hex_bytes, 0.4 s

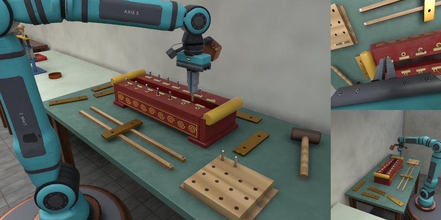R 84 322 833, 0 100 -1, -69 1 72, 7. Camera 1280, -1 43 90, 100 3 0

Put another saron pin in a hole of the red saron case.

7439FB8CC800800800FFF
